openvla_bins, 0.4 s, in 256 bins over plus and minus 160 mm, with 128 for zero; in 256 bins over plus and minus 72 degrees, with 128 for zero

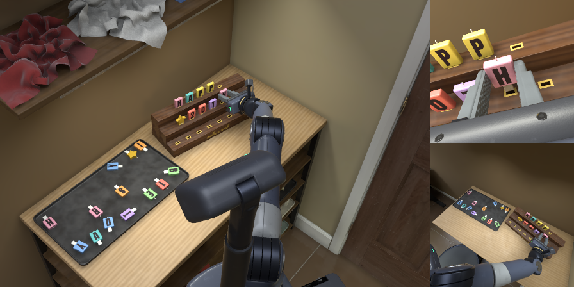R 38 -189 1962, -58 -34 74, 79 -43 43, 31. Base. Camera 1461, 4 -67 -74

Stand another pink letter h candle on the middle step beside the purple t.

127 129 131 128 128 128 64 128 128 128
